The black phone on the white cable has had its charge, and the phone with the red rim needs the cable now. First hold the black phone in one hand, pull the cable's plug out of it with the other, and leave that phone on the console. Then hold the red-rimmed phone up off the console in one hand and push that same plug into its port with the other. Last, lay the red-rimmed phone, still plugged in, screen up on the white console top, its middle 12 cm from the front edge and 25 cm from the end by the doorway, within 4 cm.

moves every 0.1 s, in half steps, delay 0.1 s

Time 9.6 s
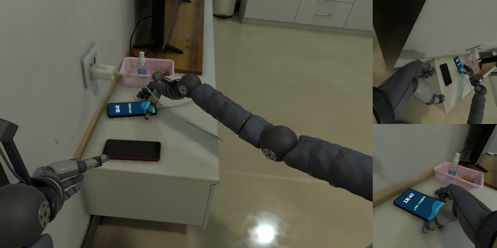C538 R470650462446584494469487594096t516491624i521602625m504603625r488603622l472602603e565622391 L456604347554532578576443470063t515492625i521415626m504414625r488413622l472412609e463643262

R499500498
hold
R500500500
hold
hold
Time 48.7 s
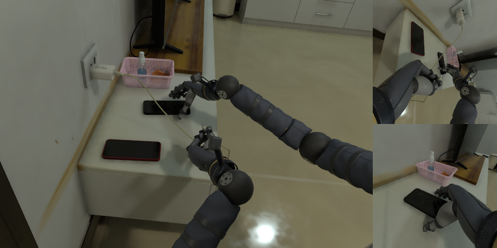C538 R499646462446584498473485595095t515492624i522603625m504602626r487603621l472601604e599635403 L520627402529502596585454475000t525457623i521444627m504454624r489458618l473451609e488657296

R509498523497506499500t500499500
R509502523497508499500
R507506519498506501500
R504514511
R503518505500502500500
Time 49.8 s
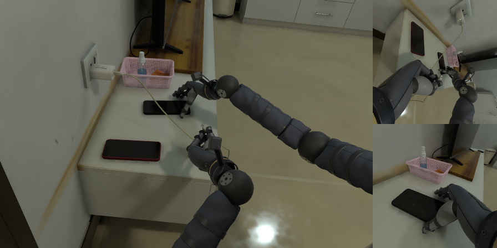C538 R501650468446584499479487597096t515490624i521602626m504604626r487605622l472601604e599635403 L520627402529502596585454475000t525457623i521444627m504454624r489458618l473451609e488657296

Rt500514501i500491500m500489500r500489500l500491504
Rm500489500r500489500
Rt498505500i500494498m500496500r500496500l500498501
Rt498499500i500500499m500496500r500496500l500499501
Rt498504500m500499500r500496500
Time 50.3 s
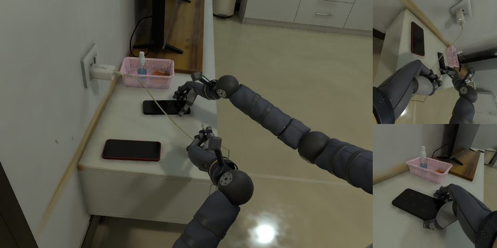C538 R501650468446584499479487597077t517500625i521592625m504592626r487593622l472592608e598635403 L520627402529502596585454475000t525457623i521444627m504454624r489458618l473451609e488657296

Rt499527499i499489501m500493500
Rt501549491i499476499m500487498
Rt503554486i499473498m500483498r500492500l500498501
Rt501539491i500487498m500484498r501493500
Rt498535490i500493498m501475498r502494501l501495502
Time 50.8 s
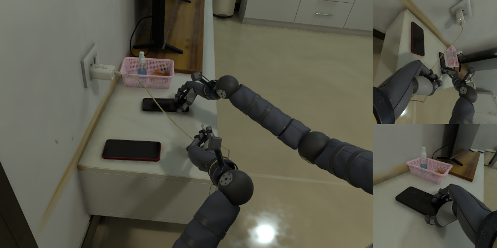C538 R501650468446584500478486597051t520516625i520566624m503597625r485598621l472592608e599635403 L520627402529502596585454475000t525457623i521444627m504454624r489458618l473451609e488657296

Rt495526494i500502500m501477499r503494501l501498501
Rt494516497i500507501m501480499r503496501
R497506499t493508498i500512501m501482499r502497500l501499500
R482506497t492504499i501511501m500484499r502499500
R465506492497498499500t494504500i501508501m500486500r501499500l500499500
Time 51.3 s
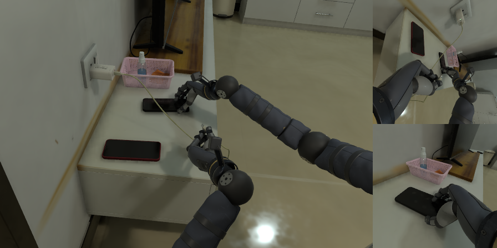C538 R498650468446584500479486597061t515509624i521577625m504593625r488598621l473590609e597635403 L520627402529502596585454475000t525457623i521444627m504454624r489458618l473451609e488657296

R451506487t498506500i500505501m500489500r500498500l500501500
R444506487497498499500t501507500i500503500r500499500l500501500
R438508485497498499500t502507500i500502500
R436508486t502506500r500499500
R439508487497498499500i500501500
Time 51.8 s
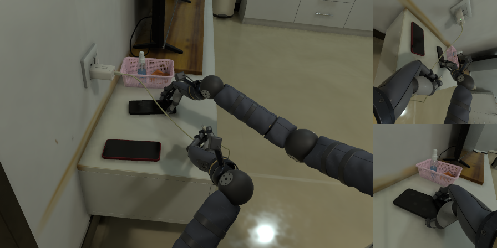C538 R485650465446584499477486596064t515507625i521582626m505591625r488597621l473591609e584631400 L520627402529502596585454475000t525457623i521444627m504454624r489458618l473451609e488657296

R444506487
R452508489497498499500t500506500i500501500
R463508492
R481508495
Rt500505500i500501500m499492500
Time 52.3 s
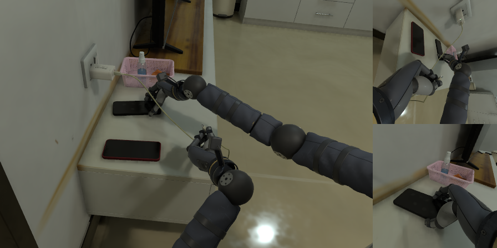C538 R474650463446584498476486596065t515507625i521582626m505591625r488596621l473591609e573625396 L520627402529502596585454475000t525457623i521444627m504454624r489458618l473451609e488657296

Rt499499501i500507501m499498501r500502500l500504499
Rt500490501i500513501m499507501r500505500l499508496
R499508498497498499500t500486499i500514500m500512500r500507500l500509496
R499508498t500487498i500512499m500513500
Rt499490497m500508499l499506497
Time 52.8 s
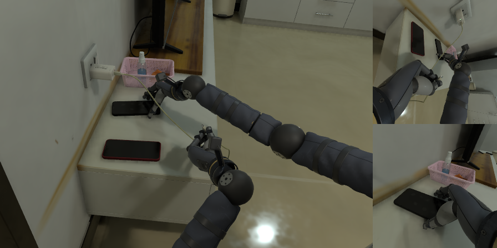C538 R474650462446584497476487596093t517493625i521601626m504603626r488603621l473600605e573625396 L520627402529502596585454475000t525457623i521444627m504454624r489458618l473451609e488657296

Rt498492497m500502499
Rt497494498
Rm500499500
Rt497499499
hold
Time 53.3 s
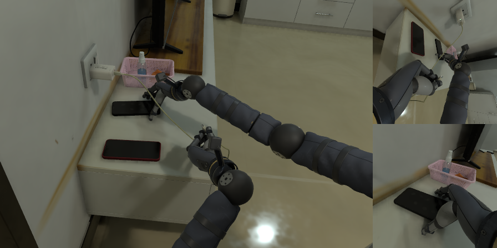C538 R474650462446584497476488596096t516487623i521602625m504603625r488603621l472600605e573625396 L520627402529502596585454475000t525457623i521444627m504454624r489458618l473451609e488657296

Rt497502500
Rt497504501
R500500500t497507502i500499500m500499500r500499500l500501500
R507494500t497509502 L501502497
R515484503t498509502 L502502496
R526468501t500504501 L503502494503502501500
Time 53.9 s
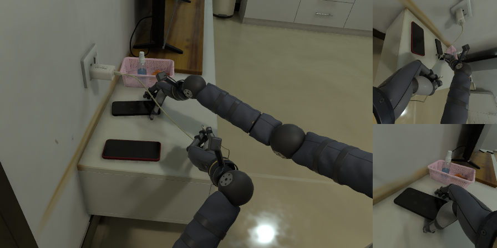C538 R475649462446584497476488596092t513495624i521601625m504602625r488602621l472601604e575625397 L520627401529502596585454475000t525457623i521444627m504454623r489458618l473451609e488657295

R532452495501502497500t501497500i500501500r500501500l500501500e535498521 L505502493
R531436486499504494500t501496500 L504502491503502501500
R530420476499504491500t501496500m500501500 L506500490503502501500
R526412466498504489500 L506502487504502502500
R523408461497506488500 L510506485504504502500
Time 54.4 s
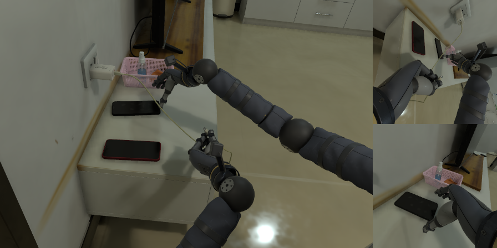C538 R485628457452588499479490597096t515491624i521602625m504603625r488603621l472600605e581622402 L522628398531499595585456472000t525457623i521444627m504454623r489458618l473451609e488659293

R520408456498506485500 L510506482503504501500
R518414448498506485500 L509506481505504501500
R510432434497506488500 L511506480506506503500
R500454421497504488500 L512508477505506501500e509520472
R490476408498504489500e478486490 L512508477505504501500e523528468
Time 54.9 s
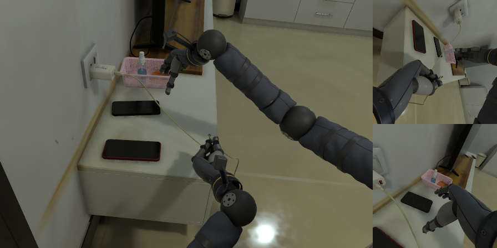C538 R488611442462592500483493598096t515491624i521602625m504603625r488603621l472600605e577613402 L525630393535496593585459466000t525457623i521444627m504454623r489458618l473451609e488663286

R484488398498504492500e478490490 L514508476506504503500e528532465
R483494396498504492500e483480494 L514506476506506503500e522528466
R482496394498502492500e486462496 L512506477505506501500e518522467
R484496393498502492500e485452497 L511506480505504501500e517518469
R484498398498504492500e482446492 L510506482505504501500e516518472
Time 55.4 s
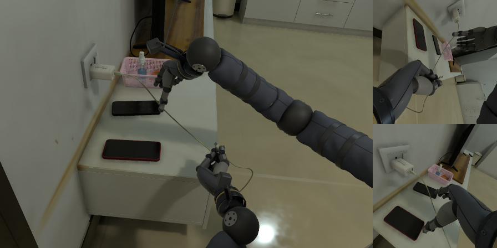C538 R485609413468595500486495599096t515491624i521602625m504603625r488603621l472600605e573606400 L528631387540492591584462460000t525457623i521444627m504454624r489458618l473451609e494669277

R483506403498504492500e476446486 L509506483505504501500e515516475
R480520419499504491500e474452483 L507506484504504502500e516514477
R475544445498504489500l500502499e476466482 L506504487504502502500e517512478
R470566469498504489500e477480481 L506502490503502501500e519512482
R470580488498504489500e476500482 L505502493503502501500e519512484
